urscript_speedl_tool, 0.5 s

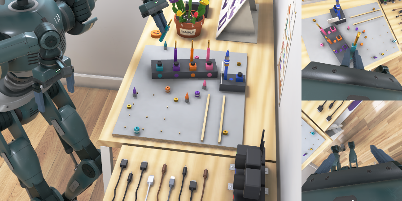R -288 878 1211, 0 100 0, -60 0 -80, 110. L 45 943 1755, 42 82 -40, -69 -1 -73, 11. Base. Camera 1967, 0 59 81, 100 1 0

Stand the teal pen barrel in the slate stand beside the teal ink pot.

speedl(in_tool([0.000, 0.000, 0.000, 0.00, 0.00, 0.00]), a=5) # right
rq_move(0) # right
speedl(in_tool([-0.089, -0.044, 0.013, -0.44, 0.34, 0.48]), a=5) # left
rq_move(255) # left
set_base([0.000, 0.000, 0.000])
